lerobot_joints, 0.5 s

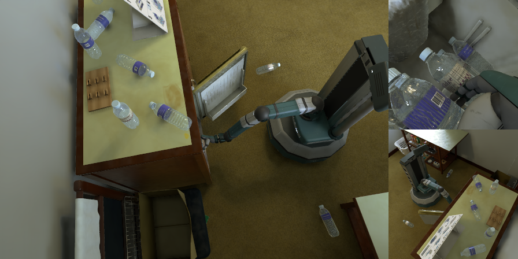R joints -5 75 74 -62 93, 836 101 291, 74 67 7, 67 -74 -1, 73, tips 15 3 125, 21 90 125, 5 91 125. Torso joints 17. Base. Camera 716 631 2001, 7 -36 -93, -99 11 -12
{"j1.pos": -5.0, "j2.pos": 75.2, "j3.pos": 74.3, "j4.pos": -62.2, "j5.pos": 93.0, "grip.pos": 76, "thumb_x.pos": 15.3, "thumb_y.pos": 2.5, "thumb_z.pos": 124.6, "index_x.pos": 21.0, "index_y.pos": 90.3, "index_z.pos": 125.5, "middle_x.pos": 4.7, "middle_y.pos": 90.7, "middle_z.pos": 125.3, "t1.pos": 16.9, "forward.pos": 0.0, "left.pos": 0.0, "turn_left.pos": 0.0}

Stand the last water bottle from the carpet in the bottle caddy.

{"j1.pos": -0.7, "j2.pos": 63.2, "j3.pos": 96.6, "j4.pos": -68.5, "j5.pos": 91.0, "grip.pos": 76, "thumb_x.pos": 15.4, "thumb_y.pos": 2.3, "thumb_z.pos": 124.1, "index_x.pos": 20.9, "index_y.pos": 90.1, "index_z.pos": 125.5, "middle_x.pos": 4.6, "middle_y.pos": 91.0, "middle_z.pos": 125.2, "t1.pos": 17.0, "forward.pos": -0.1, "left.pos": 0.0, "turn_left.pos": 0.0}
